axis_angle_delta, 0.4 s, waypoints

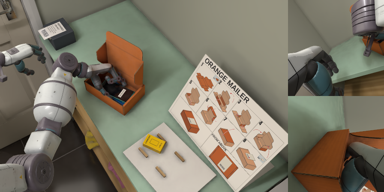R 779 -41 824, 10 -72 -69, 99 11 2, 51, tips 19 9 153, 21 104 155, 8 55 79. L 597 259 898, 34 3 -94, -94 -7 -34, 45, tips 21 -25 153, 30 -90 154, 6 -91 155. Base. Camera 259 -704 1932, 42 40 -81, 69 -73 0

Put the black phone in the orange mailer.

right position: 0.0 0.0 0.5; rotation: 0.96 0.26 -0.14 0.1; gripper: 5.4; thumb: 0.1 -0.3 0.0; index: 0.1 0.2 0.0; middle: 0.0 0.0 0.1
left position: 0.0 0.0 0.0; gripper: 4.5; thumb: 0.0 0.1 0.0; index: 0.0 0.0 0.0; middle: 0.0 -0.1 0.0
